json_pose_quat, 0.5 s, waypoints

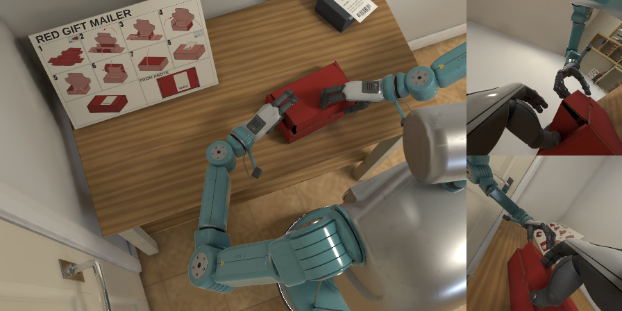R 381 -31 888, 12 41 -91, 54 74 40, 57, tips 10 12 124, 21 84 125, 4 83 126. L 434 88 888, 26 -78 -57, -21 53 -82, 52, tips 15 -14 124, 21 -82 126, 4 -81 125. Base. Camera 41 438 2139, 26 -13 -96, -42 -91 1
{"right": {"position": [0.381, -0.031, 0.888], "rotation": [0.002, -0.288, -0.933, -0.217], "gripper": 0.057, "thumb": [0.010, 0.012, 0.124], "index": [0.021, 0.084, 0.125], "middle": [0.004, 0.083, 0.126]}, "left": {"position": [0.434, 0.088, 0.888], "rotation": [0.066, -0.157, 0.873, -0.457], "gripper": 0.052, "thumb": [0.015, -0.014, 0.124], "index": [0.021, -0.082, 0.126], "middle": [0.004, -0.081, 0.125]}, "base": [0.000, 0.000, 0.000]}

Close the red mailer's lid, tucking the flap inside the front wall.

{"right": {"position": [0.372, -0.031, 0.878], "rotation": [0.062, -0.309, -0.948, -0.040], "gripper": 0.053, "thumb": [0.014, 0.012, 0.124], "index": [0.022, 0.079, 0.125], "middle": [0.004, 0.081, 0.125]}, "left": {"position": [0.432, 0.123, 0.909], "rotation": [0.066, -0.158, 0.874, -0.456], "gripper": 0.066, "thumb": [0.015, -0.004, 0.124], "index": [0.021, -0.081, 0.126], "middle": [0.004, -0.082, 0.125]}}
